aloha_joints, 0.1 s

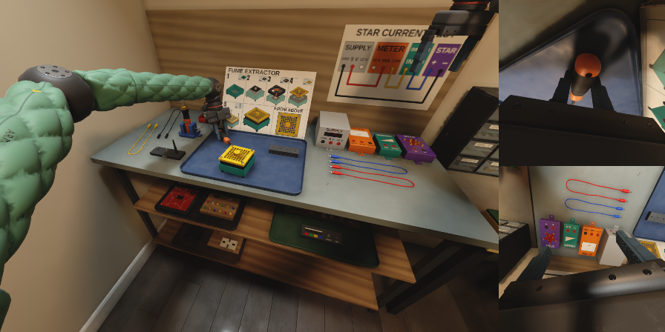R joints -14 122 22 96 121 -92 17, 672 -586 1146, 0 0 -100, 0 100 0, 110. L joints 102 15 -116 61 129 -84 -116, 935 27 820, -30 -15 -94, 46 -89 0, 32. Torso joints 489. Camera 148 -14 1261, 78 -8 -62, -11 -99 0
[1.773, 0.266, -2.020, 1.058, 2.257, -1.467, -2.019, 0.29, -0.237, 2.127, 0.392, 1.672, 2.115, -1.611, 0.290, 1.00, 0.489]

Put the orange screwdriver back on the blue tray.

[1.772, 0.266, -2.021, 1.061, 2.256, -1.466, -2.017, 0.48, -0.237, 2.128, 0.393, 1.672, 2.115, -1.611, 0.290, 1.00, 0.489]
